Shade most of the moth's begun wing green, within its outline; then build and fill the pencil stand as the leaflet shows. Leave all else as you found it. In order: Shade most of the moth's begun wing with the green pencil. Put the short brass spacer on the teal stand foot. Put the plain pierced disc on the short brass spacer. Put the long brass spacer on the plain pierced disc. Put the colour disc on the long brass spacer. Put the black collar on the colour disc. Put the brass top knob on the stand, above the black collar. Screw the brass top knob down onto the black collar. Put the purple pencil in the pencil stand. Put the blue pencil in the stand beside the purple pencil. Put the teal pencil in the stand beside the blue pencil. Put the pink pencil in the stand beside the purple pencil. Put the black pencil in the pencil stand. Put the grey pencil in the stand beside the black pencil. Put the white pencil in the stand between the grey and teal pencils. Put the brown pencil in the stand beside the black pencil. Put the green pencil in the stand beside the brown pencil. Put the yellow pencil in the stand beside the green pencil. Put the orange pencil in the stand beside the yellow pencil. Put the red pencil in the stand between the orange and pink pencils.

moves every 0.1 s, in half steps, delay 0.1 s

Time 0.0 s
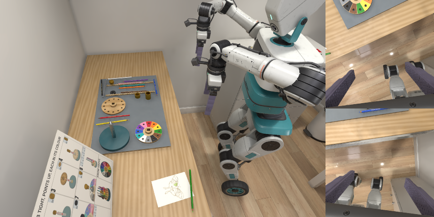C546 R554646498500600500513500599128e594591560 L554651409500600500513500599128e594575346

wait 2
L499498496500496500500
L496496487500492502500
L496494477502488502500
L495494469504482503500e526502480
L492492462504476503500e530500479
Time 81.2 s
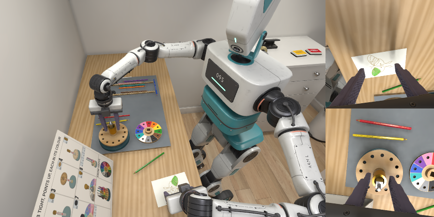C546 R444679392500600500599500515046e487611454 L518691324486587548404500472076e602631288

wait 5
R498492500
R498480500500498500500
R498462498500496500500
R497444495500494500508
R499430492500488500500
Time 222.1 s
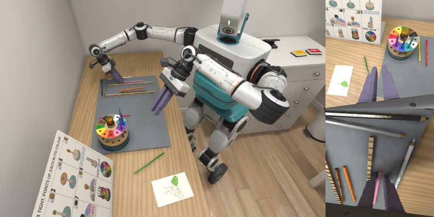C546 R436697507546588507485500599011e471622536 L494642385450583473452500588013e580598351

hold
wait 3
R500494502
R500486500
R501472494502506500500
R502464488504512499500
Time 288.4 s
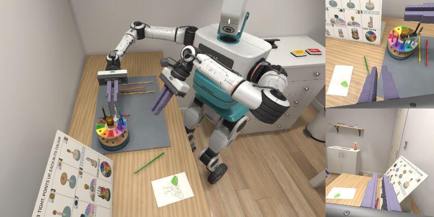C546 R454630385515510402401500484013e467616523 L494642385451583473452500588013e580597351

R514446425
R515452436
R510468455
R504480474
R502492490
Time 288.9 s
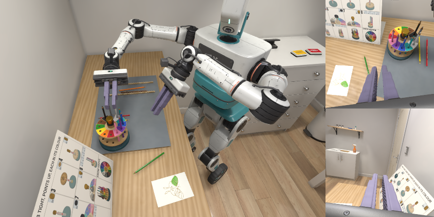C546 R458617367515510402401500485013e467607506 L494642385450583473452500588013e580597351

R500496498
hold
hold
B500500501
B500500508
B500500520
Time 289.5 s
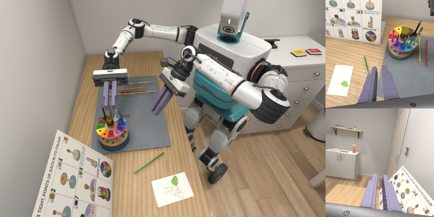C546 R458616365515510402401500485013e467606504 L494642385450583473452500588013e581597351

R503502496 B500500535
L502500498 B500500548
R503500496 L503500496 B500500558
B500500566
B500500571
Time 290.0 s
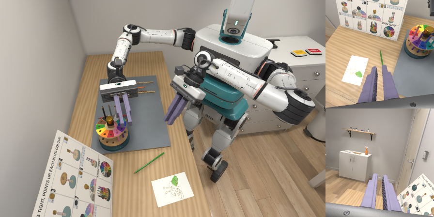C546 R478616344532510406405500468013e463606486 L510642370456583465438500578013e598597350

B500500572
R502500500 B500500570
B500500565
B500500558
B500500547
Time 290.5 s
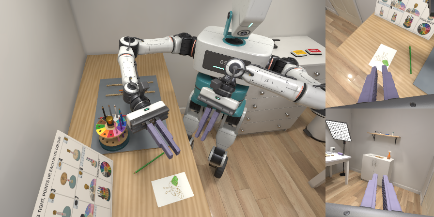C546 R515616319555510417417500444013e464606451 L540642352466583455420499559013e630597356

R498500502 B500500535
R496500501 L498500502 B500500521
B498500510
R496500501 L496500501 B488500514
L500498502 B473499530
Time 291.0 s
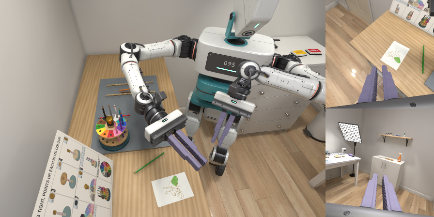C546 R530616312563510423423500437013e467606437 L551642348471583452414499551013e643597362

R505494505 B460498545
L507496505 B456498551
R502498500 L502500500 B461499545
B474499530
hold
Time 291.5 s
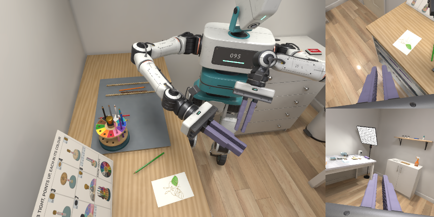C546 R562615325575510434434500425013e479606437 L578642364479582448407499537013e664597390

R492504497 L494502497 B501500496
B503500487
B502500481
B502500474
R498500502 L498500502 B502500467
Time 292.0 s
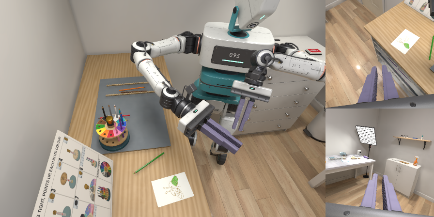C546 R556616326572510432431500427013e478606441 L573642364477583448408500540013e663597391

B502500461
B502500456
B502500450
L498500500 B502500444
R498500500 B503500438
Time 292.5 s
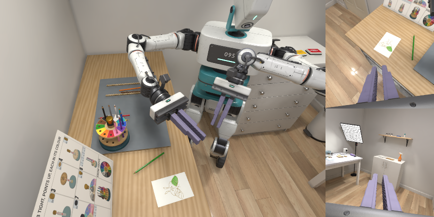C546 R529616334560510420420500440013e471606459 L552642369469583453416500555013e646597380

B504500434
B504500430
R500500500 B504499426
B504499423
B504500421
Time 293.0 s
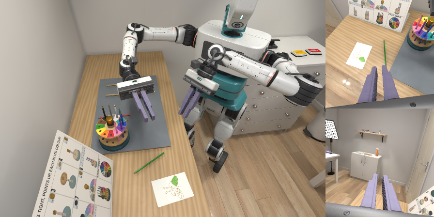C546 R489616356537510407407500463013e467606490 L520642383458583463434500575013e615597370

R500500502 B505500419
B505500418
B505500417
L500500502 B504499417
B504499418
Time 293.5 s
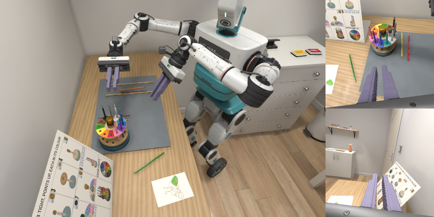C546 R451616394506510401400500494013e472606528 L489642410448583478460500592013e576597368

B504500419
B505500420
B505500423
B504500426
B503500430
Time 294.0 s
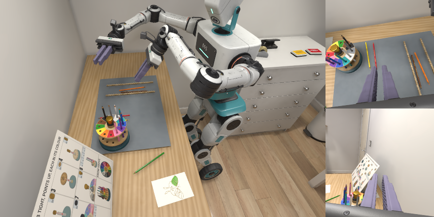C546 R428616440476510403403500524013e488606562 L469642444444583494489500599013e538597378

B503499434
R500500498 B504499438
B504500443
L500500498 B503500449
R501498496 B502500455
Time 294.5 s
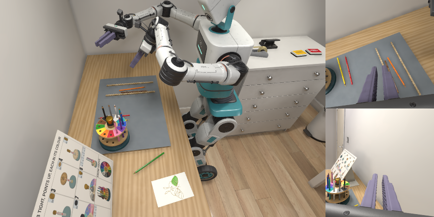C546 R420616480454510412411500547013e508606585 L461642474444583508513500599013e512597394

B502500461
B502500467
B501500474
R500500498 L500500498 B501500481
B501500488
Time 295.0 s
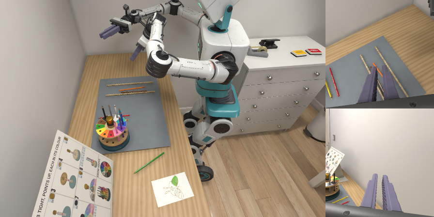C546 R420616502443510419418500558013e522606595 L460642490446583515526500597013e499597405

R499500496 L498500498
hold
R500500498
hold
hold
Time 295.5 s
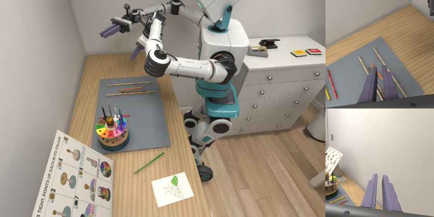C546 R420616503442510419419500559013e524606596 L460642492446583516528500596013e497597407

L500502500498502500506
L502506498494506501500
L502510498489514502500
L502514498485520504500
L505518497481524505500
L507522497479528507500
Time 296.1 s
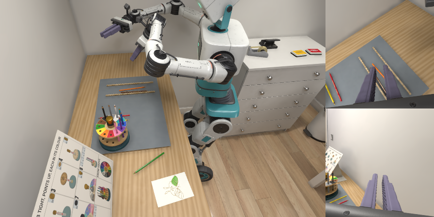C546 R420616503442510419419500559013e524606596 L460644491446583515537507593019e497598407

L505522497479528507500
L505522497477528506500
L505522497477528506500
L507520497477528504500
L507522497477530504500
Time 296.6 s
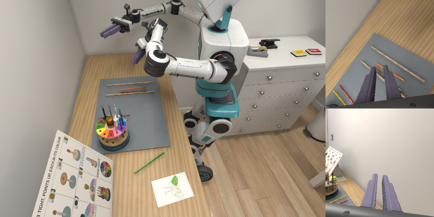C546 R420616504442510419419500559013e524606596 L462650491445582512558528576019e496598408

L505522497479530505500
L505522497479528505500e502494502
L505522497477528504500
L507522497477528504500
L505522497477528504500
